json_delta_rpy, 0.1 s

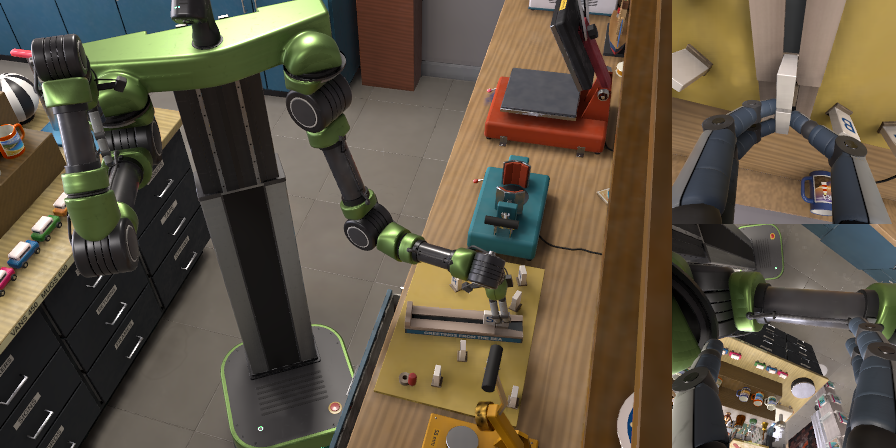R 229 -250 1618, 0 0 -100, 100 0 0, 126, tips 0 -75 146, 12 74 147, -12 74 147. L 424 581 944, 19 18 -96, -89 44 -9, 7, tips 0 12 144, 12 -12 146, -12 -12 146. Base. Camera 1437 -13 2437, -70 12 -70, 26 96 -8

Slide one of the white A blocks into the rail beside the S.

{"left": {"position": {"x": -3.1, "y": -6.6, "z": -0.1}, "grip": 0.00}}
